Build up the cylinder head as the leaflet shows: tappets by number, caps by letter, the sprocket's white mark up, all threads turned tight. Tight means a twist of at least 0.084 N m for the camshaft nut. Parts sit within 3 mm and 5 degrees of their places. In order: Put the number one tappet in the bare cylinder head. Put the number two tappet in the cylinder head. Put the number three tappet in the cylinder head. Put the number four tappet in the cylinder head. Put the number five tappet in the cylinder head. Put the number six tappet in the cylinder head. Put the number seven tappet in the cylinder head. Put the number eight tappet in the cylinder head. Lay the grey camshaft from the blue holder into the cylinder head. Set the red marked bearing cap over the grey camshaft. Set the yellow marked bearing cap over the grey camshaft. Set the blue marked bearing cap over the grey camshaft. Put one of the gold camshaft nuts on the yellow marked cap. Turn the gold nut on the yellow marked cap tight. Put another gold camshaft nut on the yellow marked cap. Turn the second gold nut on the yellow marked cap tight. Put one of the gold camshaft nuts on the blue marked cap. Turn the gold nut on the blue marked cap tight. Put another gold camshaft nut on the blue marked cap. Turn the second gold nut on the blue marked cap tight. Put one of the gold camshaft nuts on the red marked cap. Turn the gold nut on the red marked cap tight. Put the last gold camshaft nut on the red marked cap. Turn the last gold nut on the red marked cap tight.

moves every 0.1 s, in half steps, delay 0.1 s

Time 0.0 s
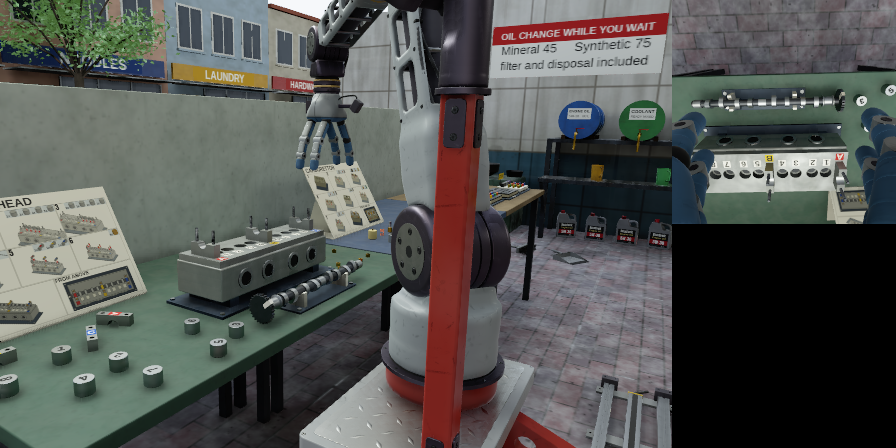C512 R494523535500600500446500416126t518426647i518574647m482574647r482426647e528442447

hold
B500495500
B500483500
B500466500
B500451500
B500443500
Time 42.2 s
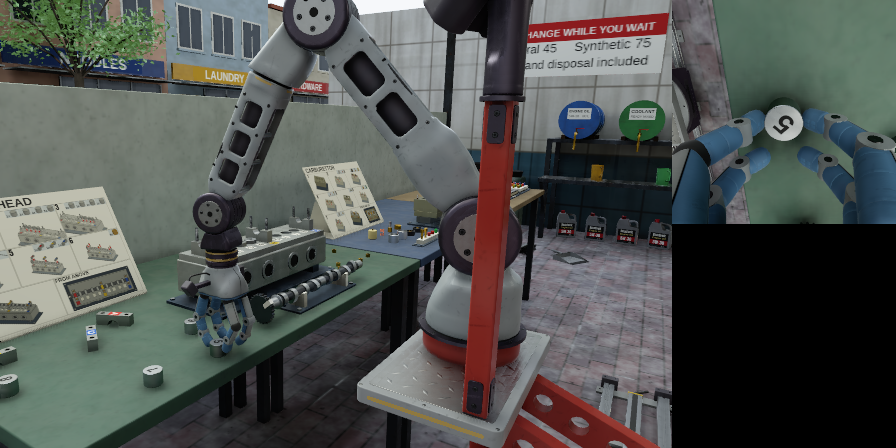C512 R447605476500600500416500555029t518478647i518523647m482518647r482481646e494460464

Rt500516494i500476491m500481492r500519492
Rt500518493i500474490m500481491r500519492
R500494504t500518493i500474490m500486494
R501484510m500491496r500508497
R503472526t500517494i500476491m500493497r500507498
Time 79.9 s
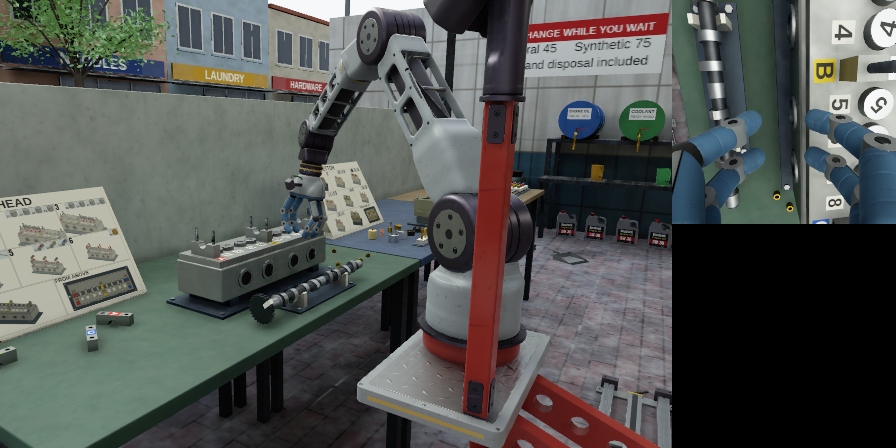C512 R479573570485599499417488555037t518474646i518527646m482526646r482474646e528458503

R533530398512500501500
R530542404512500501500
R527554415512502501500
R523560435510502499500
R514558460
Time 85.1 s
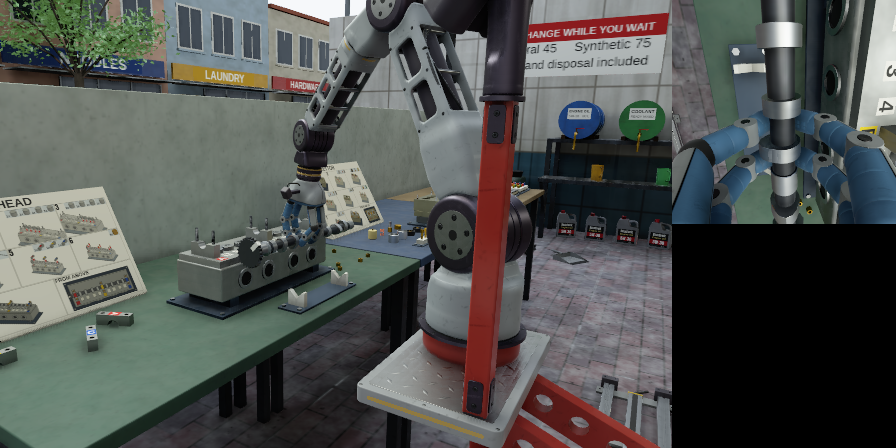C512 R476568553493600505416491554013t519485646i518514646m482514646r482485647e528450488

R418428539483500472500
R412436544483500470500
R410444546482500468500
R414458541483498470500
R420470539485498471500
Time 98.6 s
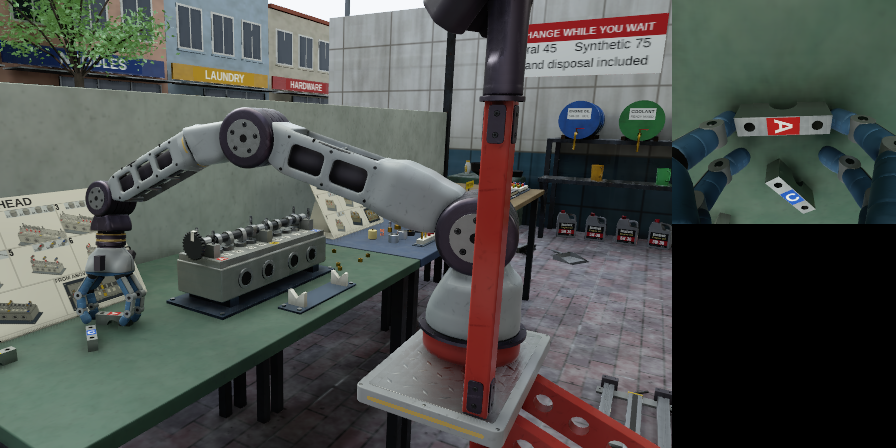C512 R380605502498599483599500489076t518452647i518544646m482539647r482461647e464509483

Rt500506500i500489500m500491499r500509499
Rt500509499i500487499m500489498r500511498
Rt500509500i500487499m500490499r500510499
R500482500t500510499i500487498m500493499r500507499
R500458500i500487499
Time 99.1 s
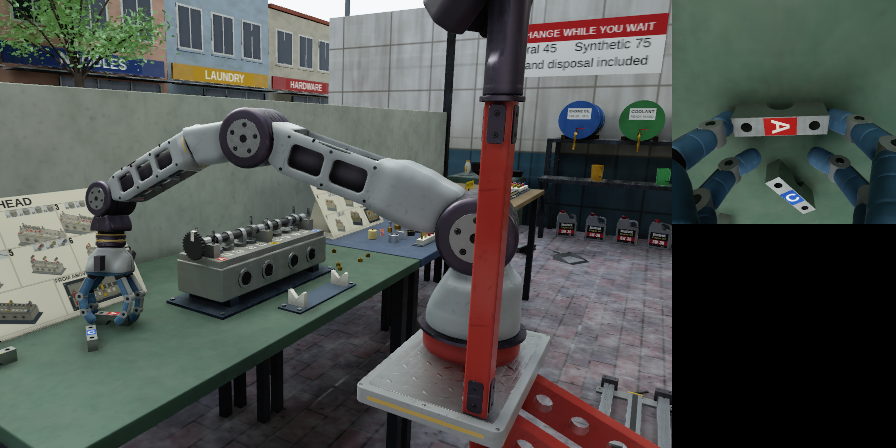C512 R380605502498599483599500490071t518454647i518541647m482527645r482473645e464509483

R500426500
R500406500500498500500
R507394507500486500500
R518392514500470500500
R529406523500454500500
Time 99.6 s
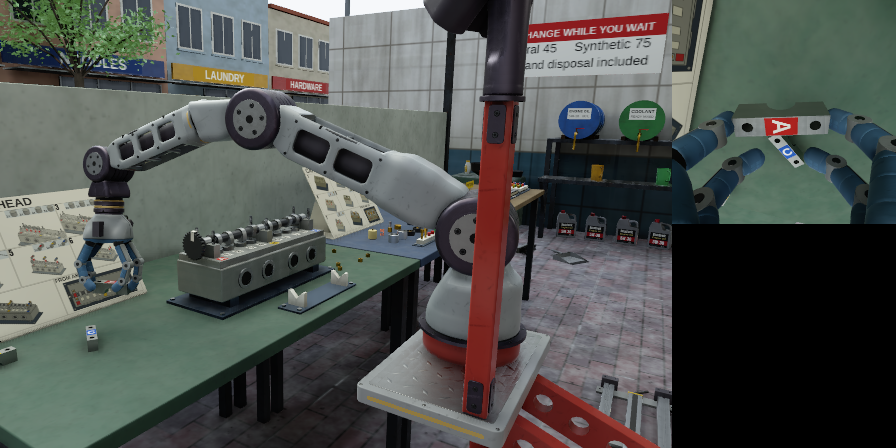C512 R381582504500599483600500499071t518455646i518542647m482525645r482474645e468499482

R533420527500442500500
R536440532500436500500
R538452532500436500500
R537462530500436498500
R537468528500436498500
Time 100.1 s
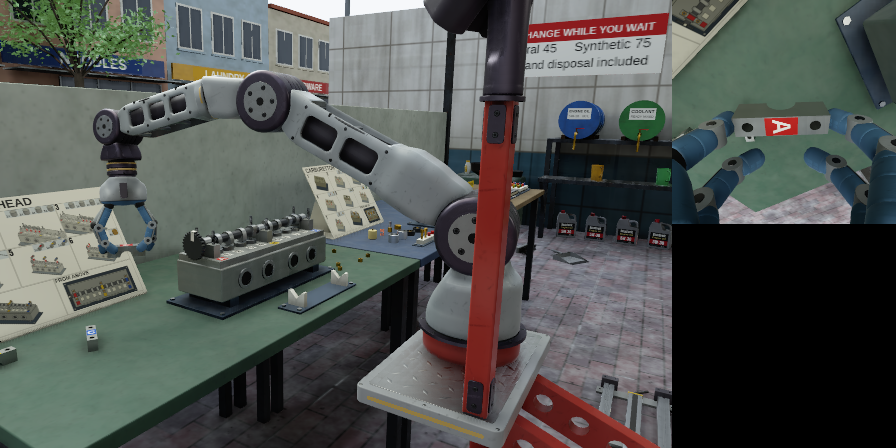C512 R391567511508599486587500550071t518455646i518542647m482525645r482474645e473492484

R537470530500434500500
R538474532500434500500
R537480530500434498500
R537480530500436498500
R539480530500436500500
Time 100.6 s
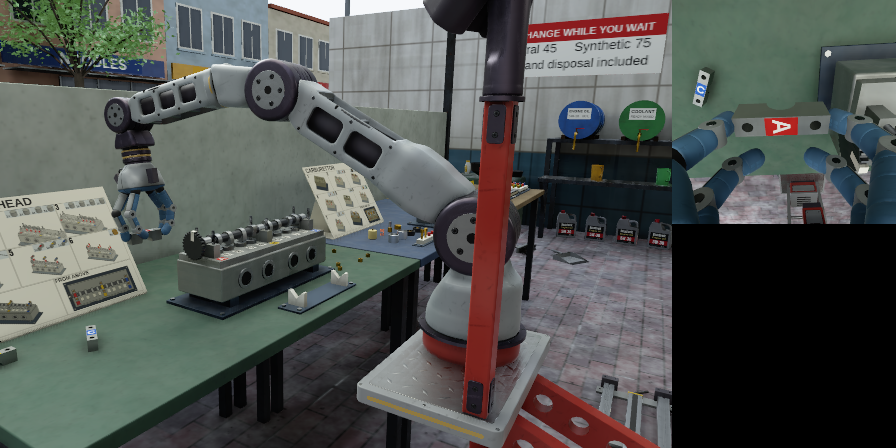C512 R400561519515599492547500588071t518455646i518542647m482525645r482474645e477487485

R539482530500436500500
R539480528500436500500
R537482530500434500500
R537482530500434500500
R537482530500436500500
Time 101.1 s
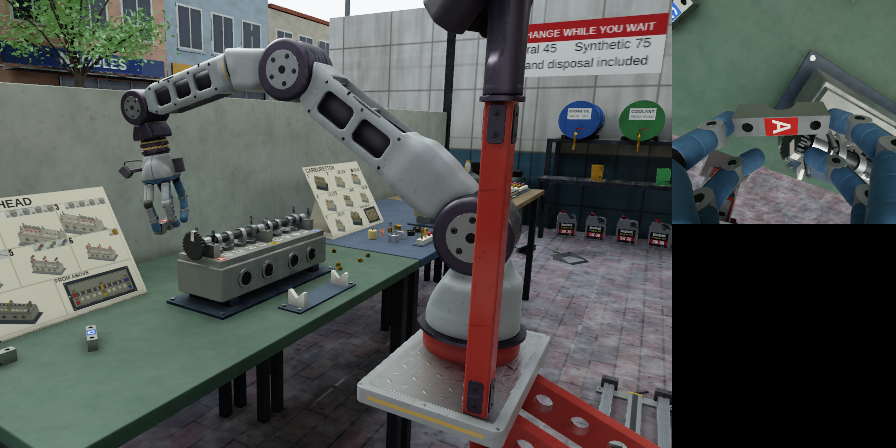C512 R410556527517599502492500600071t518455646i518542647m482525645r482474645e484478485

R539482530500436500500
R539486530500436500500
R539490528500434500500
R539492528500434500500
R537494528500438500500
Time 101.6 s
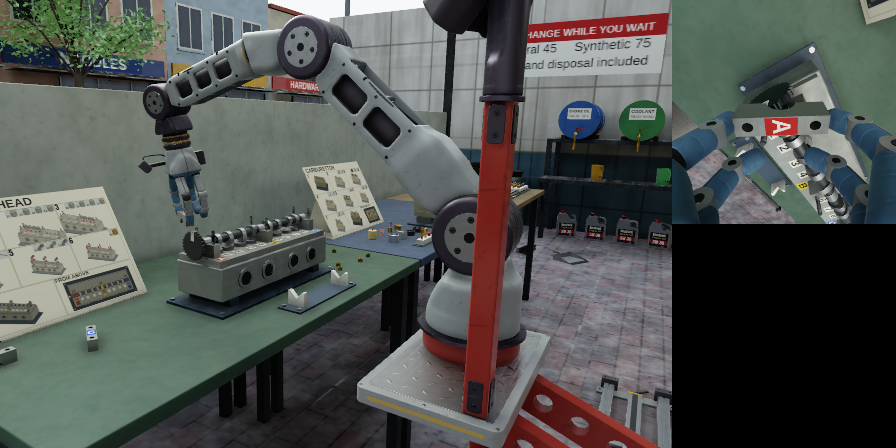C512 R420553534513599510440500580071t518455646i518542647m482525645r482474645e493468484

R533502527500444500500
R526512521500456498500
R520522514500468498500
R511520507500482500500
R504510502
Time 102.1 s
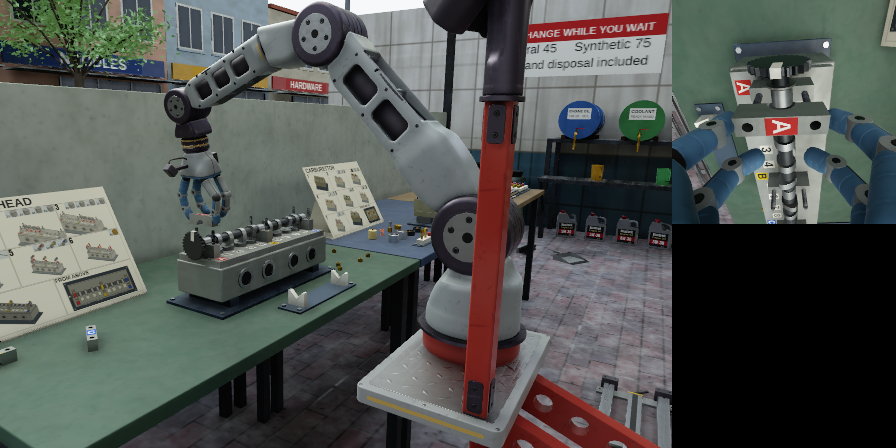C512 R426556539509599514416500555071t518455646i518542647m482525645r482474645e497464485

hold
hold
hold
R498502500500500502500
R498506500
R498508500502500502500
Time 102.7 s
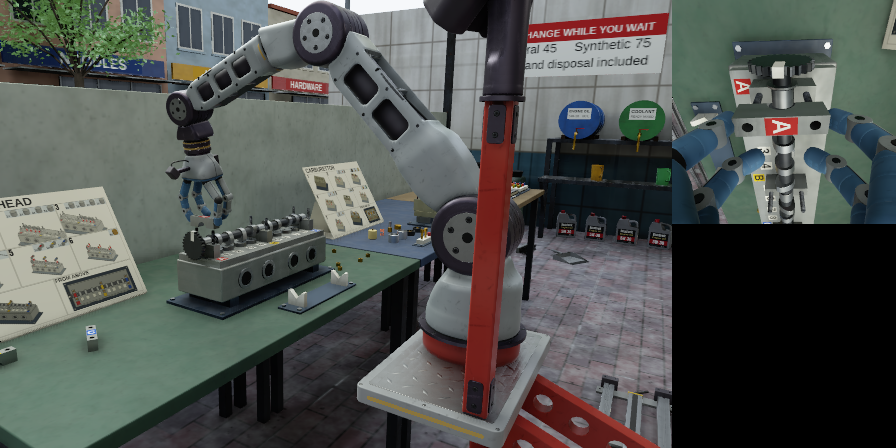C512 R425557539508599515416499554071t518455646i518542647m482525645r482474645e498464485

R500510500
R500510500
R500514500
R500520500
R500526500t500506500i500490499
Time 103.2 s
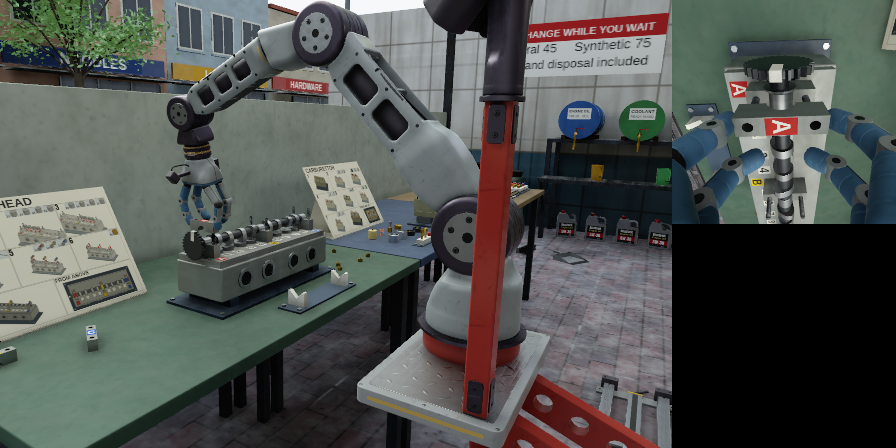C512 R425560539508598516416498554071t518455646i518542647m482525645r482474645e497465485

R500528500t500502500i500496500
R500524500t500499500i500501500
R500518500m500501500r500499500
R500512500t500499500i500501500m500502500r500498500
Rt500499500i500501500
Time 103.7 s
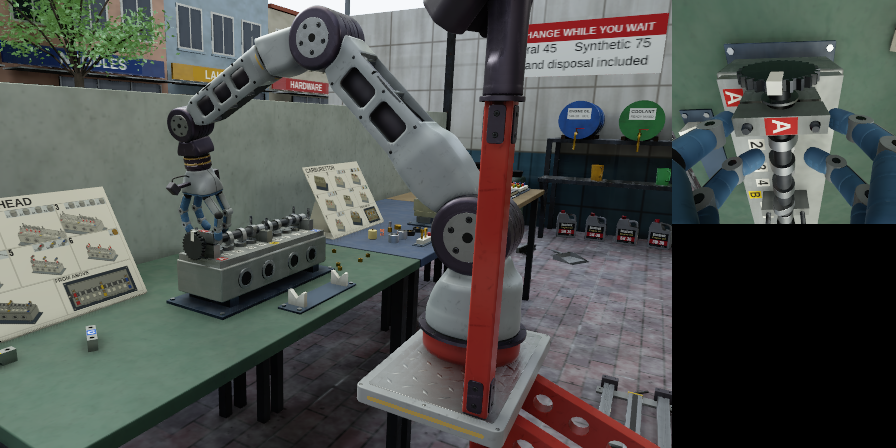C512 R425565539508598516416498554075t518453646i518543647m482526645r482474645e496466486

R500502500t500497500i500503500m500504500r500496500
Rt500494500i500506500m500510501r500490501
Rt500491500i500509500m500517501r500483501
Rt500491500i500509500m500521501r500479501
Rt500495500m500518501r500483501
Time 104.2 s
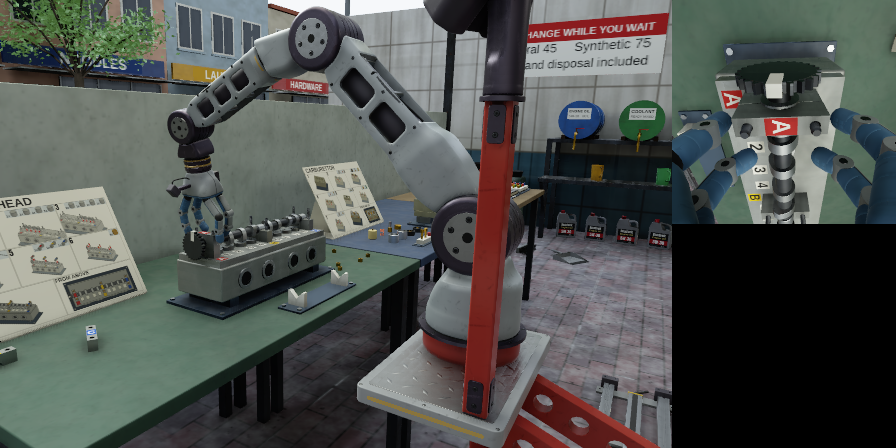C512 R425566539508598516416498554089t518445647i518550647m482538646r482461646e496466486

Rt500499500i500502500
Rt500502500i500499500r500495500
R498480496t500503500
R493454493500496500500t500503500
R478440478502488500500t500503500
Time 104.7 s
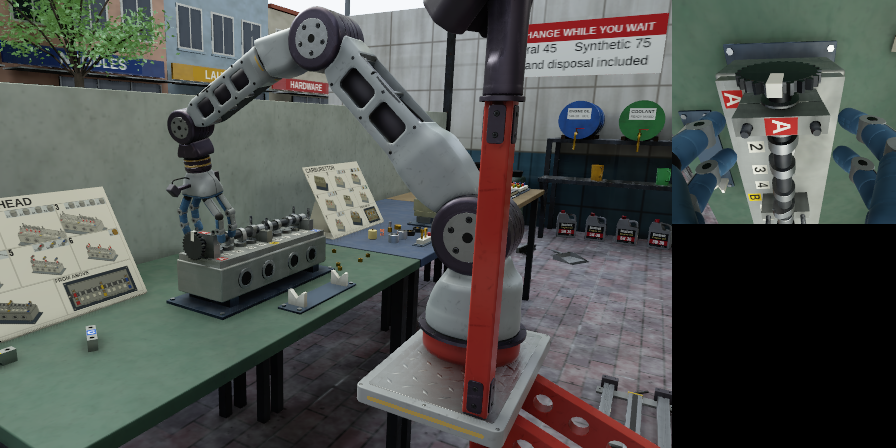C512 R425564539508598516416498554093t518444647i518553647m482553647r482447647e496465485

R460452462504478498500
R437478438506466495500
R421502422508456495500
R410526409510452497500
R408538407512450499500
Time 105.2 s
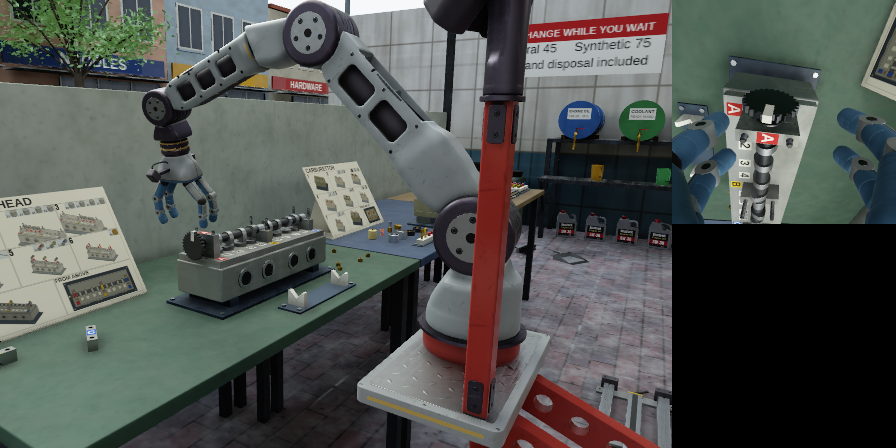C512 R411557526506597522405499530091t518446647i518553647m482553647r482447646e490467476

R408546407510450499500
R408546409510450499500
R410546409510450499500
R410546409510450501500
R410548409510448503500
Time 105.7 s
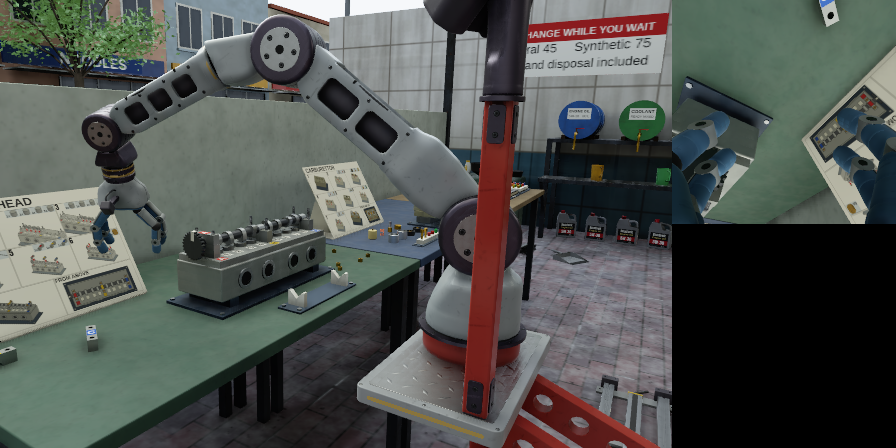C512 R388568503496595531401500487091t518446647i518553647m482553647r482447646e477477464

R410548411511448505500
R410546409511450505500
R408546411509450505500
R408550409509450505500
R410550413509450507500
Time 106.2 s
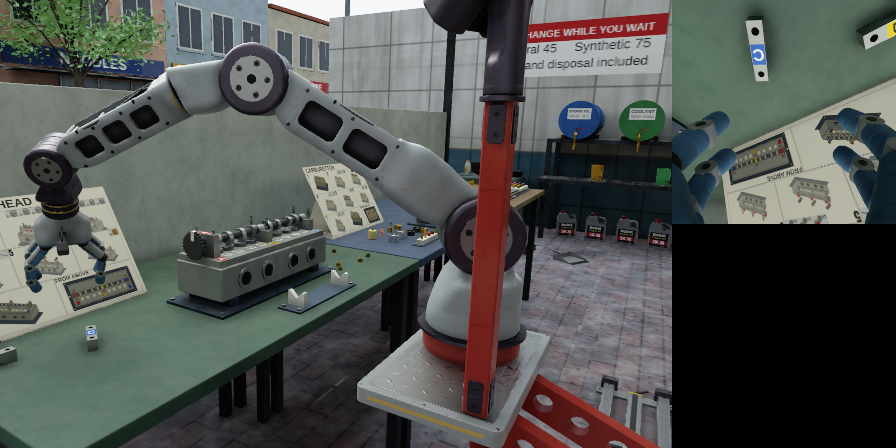C512 R365579480478592534416500446091t518447647i518553647m482553647r482447646e466491453

R416552414507452507500
R421554424505456508500
R437554440505466508500
R458552460503476506500
R478534480500486504500
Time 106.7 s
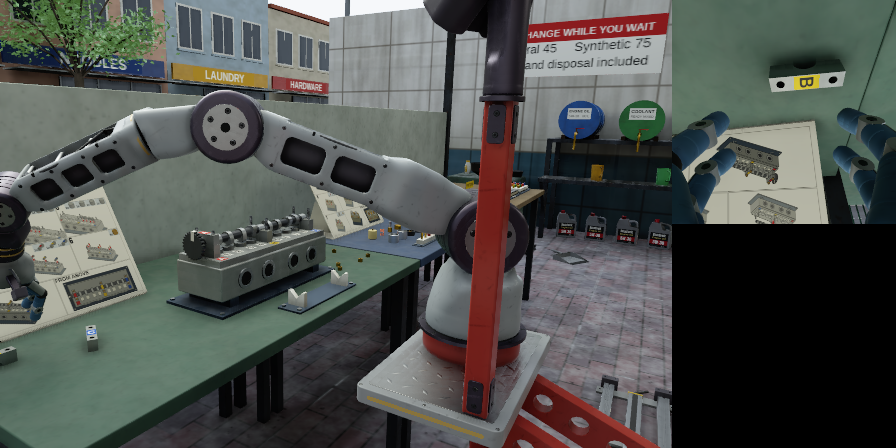C512 R345593461462588528441501420091t518447647i518553647m482553647r482447646e458508446

R491516493
R498500498500500502500
hold
hold
R504518496
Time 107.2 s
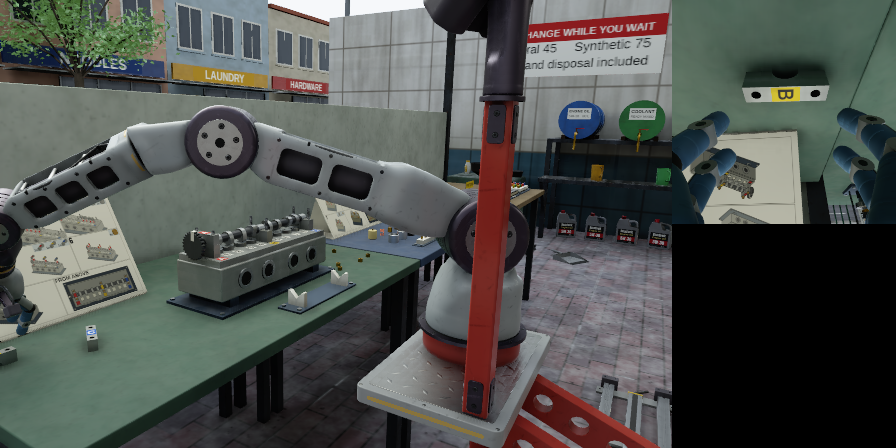C512 R343596459460588527444500417091t518447647i518553647m482553647r482447646e458509445

R507536489t500502500i500499500m500499500r500502500
R507544489t500505500i500496500m500495500r500506500
R502534496500502500500t500508500i500492500m500492500r500509500
R500520502t500510500i500490500m500489500r500511500
Rt500509500i500489500m500489500r500511500
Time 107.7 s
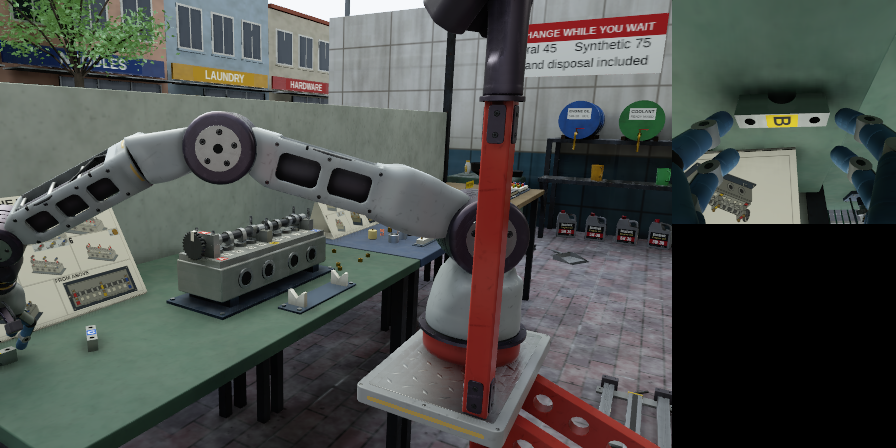C512 R344603458460588527443500418080t518453647i518548647m482547647r482454646e457513445

Ri500490500m500490500r500505500
R500500500t500493500i500501500m500495500r500505500
Rt500497500i500498500
Rt500502500i500493499m500495499r500508499
Rt500509500i500487499m500490499r500511499
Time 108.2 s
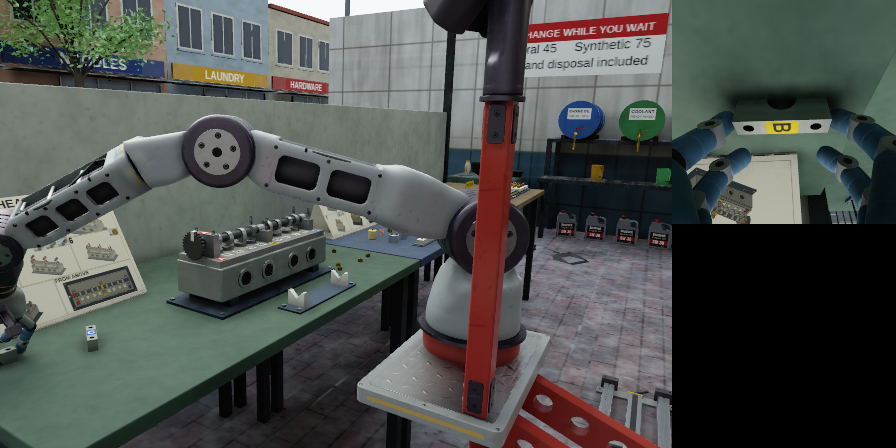C512 R344604458460588527443500418076t518452647i518544647m482537647r482463646e457513445

Ri500488499m500490499r500510499
Rt500510499i500487499m500491499r500508499
R500482500r500505499
R500458500
R500422500
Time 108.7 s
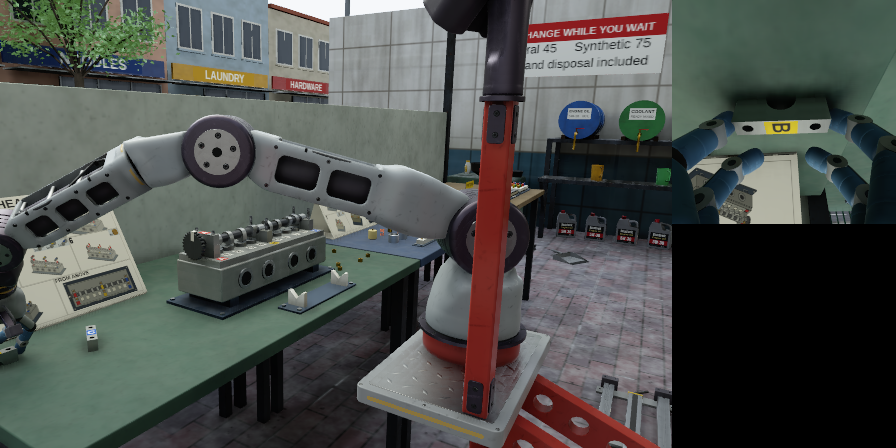C512 R344602458461588527443500418071t518455647i518542647m482526645r482475645e457511445

R500398500
R502378504
R507370509500504500500
R523378526500510500500
R541392544500516500500
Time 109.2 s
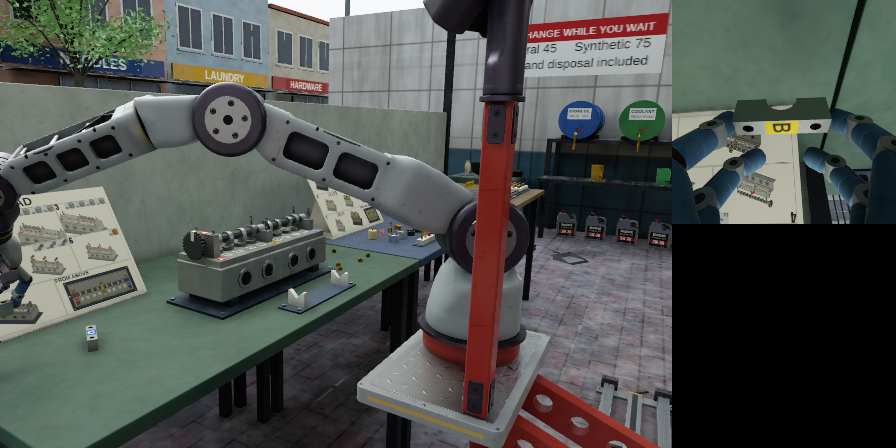C512 R345575459461588528442500419071t518455646i518542647m482525645r482475645e463496446

R562418568500524498500
R575440584500532498500
R585464596500538500500
R589478599500538500500
R589486601500538500500
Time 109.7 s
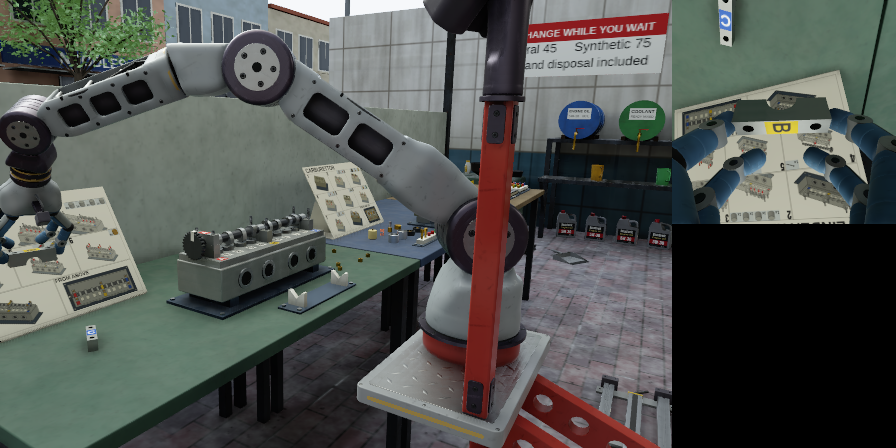C512 R363558478468588536424499436071t518455646i518542647m482525645r482475645e475477453

R590488603500538498500
R589488601502538498500
R589490601502538498500
R589490601500538500500
R589488601500538500500
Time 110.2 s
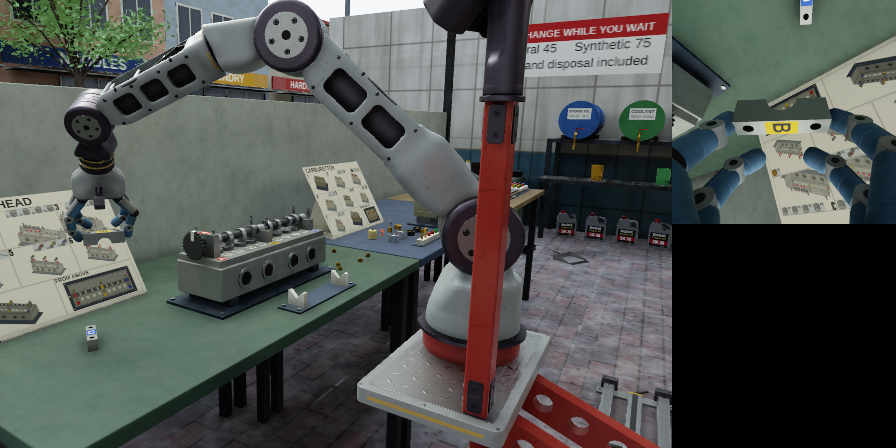C512 R385555504482588545407500463071t518455646i518542647m482525645r482475645e486467462

R589486601500538498500
R589488601500538498500
R590490603500540500500
R589488601502538500500
R589488601502538498500
